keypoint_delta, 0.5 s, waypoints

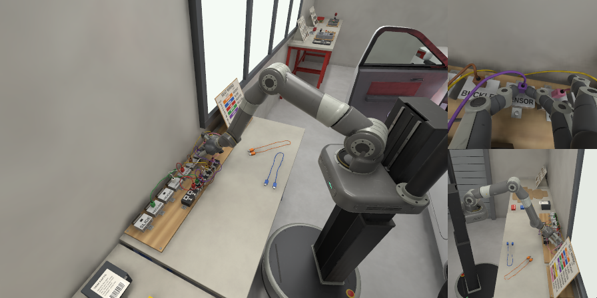R -149 883 1015, -66 65 38, 38 -15 91, 11, tips 0 -19 175, 30 97 176, 0 15 177, -30 96 175. Base. Camera 951, 0 65 76, 100 1 0

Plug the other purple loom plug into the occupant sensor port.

R507492495496502490508498514t500493501i500535475m500509501r500529482 B500500500
